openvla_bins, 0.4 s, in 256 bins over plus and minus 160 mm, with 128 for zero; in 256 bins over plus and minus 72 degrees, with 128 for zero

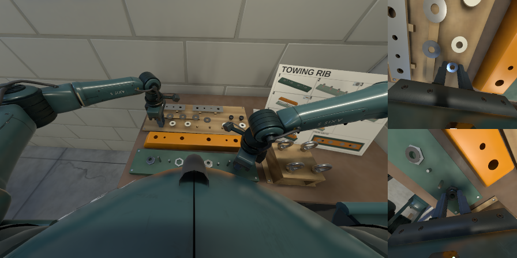R 164 122 462, 0 62 78, 54 -66 52, 24. L -153 -32 617, 1 62 78, -6 78 -62, 25. Base. Head 0 52. Camera 1333, 0 -62 -79

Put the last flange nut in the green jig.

128 131 133 128 119 117 36 128 128 128 128 128 128 36 128 128 128 128 128
